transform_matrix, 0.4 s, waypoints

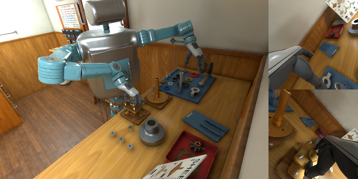R 397 -9 915, 4 -1 -100, 91 41 3, 29, tips 16 16 107, 16 78 107, 6 44 74. L 444 357 1052, 0 0 -100, -100 0 0, 96, tips 15 12 123, 24 -106 124, 6 -106 125. Base. Camera 959 -231 1397, -78 33 -54, 44 89 -9
right matrix: -0.409 0.912 0.039 0.397 0.912 0.409 -0.011 -0.009 -0.026 0.031 -0.999 0.915; gripper: 0.029; thumb: 0.016 0.016 0.107; index: 0.016 0.078 0.107; middle: 0.006 0.044 0.074
left matrix: -0.005 -1.000 -0.002 0.444 -1.000 0.005 -0.003 0.357 0.003 0.002 -1.000 1.052; gripper: 0.096; thumb: 0.015 0.012 0.123; index: 0.024 -0.106 0.124; middle: 0.006 -0.106 0.125
base: 0.000 0.000 0.000

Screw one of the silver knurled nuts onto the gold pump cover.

right matrix: -0.409 0.912 0.040 0.404 0.912 0.409 -0.011 -0.023 -0.026 0.032 -0.999 0.964; index: 0.016 0.077 0.107
left matrix: -0.004 -1.000 -0.002 0.444 -1.000 0.005 -0.003 0.357 0.003 0.002 -1.000 1.052; index: 0.024 -0.105 0.124
